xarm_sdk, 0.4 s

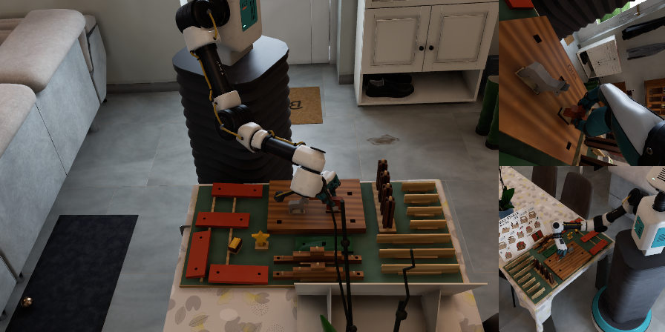R 503 -240 88, 39 26 -88, -53 85 2, 11, tips 15 34 124, 23 60 125, 6 60 125, -10 43 56, -22 41 51. Base. Camera 1034 -1261 1254, -48 58 -66, 82 57 -9
arm.set_servo_cartesian([503.0, -239.6, 87.5, 178.8, 28.2, -148.5])
arm.set_gripper_position(100)
arm.move_thumb(15.4, 33.7, 124.3)
arm.move_index(23.4, 60.0, 125.1)
arm.move_middle(6.4, 59.9, 125.1)
arm.move_ring(-9.7, 42.6, 56.2)
arm.move_little(-21.9, 41.3, 50.6)
base.move(0.0, 0.0, 0.0)

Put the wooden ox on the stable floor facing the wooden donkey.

arm.set_servo_cartesian([502.4, -240.2, 86.2, 179.6, 28.9, -148.1])
arm.set_gripper_position(0)
arm.move_thumb(17.1, 47.6, 120.1)
arm.move_index(22.8, 52.3, 123.3)
arm.move_middle(6.0, 54.1, 122.7)
arm.move_ring(-9.9, 42.1, 56.5)
arm.move_little(-21.4, 41.0, 50.8)
